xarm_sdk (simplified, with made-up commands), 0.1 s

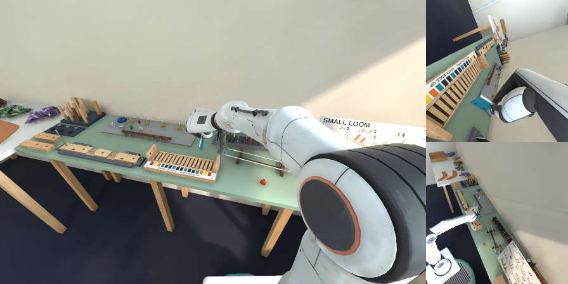R 667 201 170, 60 -5 -80, 25 96 13, 0, tips 21 57 176, 24 76 179, 9 64 89, -14 61 79, -31 60 72. Camera 27 156 643, 78 -1 -62, -1 -100 0
arm.set_servo_cartesian([667.1, 201.0, 170.0, 170.9, 36.1, 160.1])
arm.set_gripper_position(0)
arm.move_thumb(21.2, 56.9, 175.9)
arm.move_index(23.8, 75.9, 178.5)
arm.move_middle(9.2, 63.7, 88.9)
arm.move_ring(-14.2, 61.0, 79.1)
arm.move_little(-31.3, 59.8, 72.2)

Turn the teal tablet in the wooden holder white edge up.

arm.set_servo_cartesian([652.0, 204.7, 171.3, 171.6, 28.2, 160.4])
arm.set_gripper_position(2)
arm.move_thumb(23.0, 65.7, 173.1)
arm.move_index(25.2, 66.2, 175.2)
arm.move_middle(9.2, 63.7, 88.7)
arm.move_ring(-14.3, 60.9, 79.2)
arm.move_little(-30.7, 59.7, 72.4)
